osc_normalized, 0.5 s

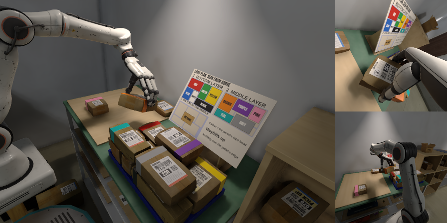R 615 -125 210, -26 -6 -96, 26 -96 -1, 131, tips 20 -11 176, 30 141 178, 6 141 178, -18 141 173, -39 147 146. Base. Camera 67 -735 625, 68 53 -51, 65 -76 8

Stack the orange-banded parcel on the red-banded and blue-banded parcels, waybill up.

[-0.174, -0.353, 0.101, 0.048, -0.385, -0.393, -0.72, 0.007, -0.002, 0.004, 0.000, 0.000, 0.000, 0.000, 0.000, 0.000, 0.000, 0.008, -0.001, 0.000, 0.000, 0.000, 0.000, 0.000, 0.000]
